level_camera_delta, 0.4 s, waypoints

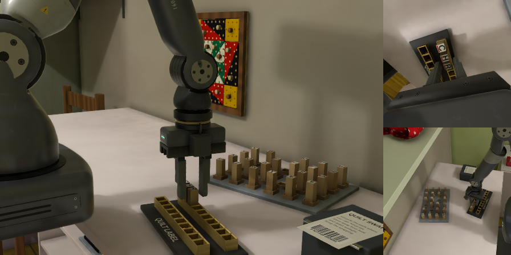R 4 296 807, 0 100 0, 93 0 37, 32. Base. Camera 351, 0 21 98, 100 -1 0

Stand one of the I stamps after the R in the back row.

R515471511501484500500 B500500500
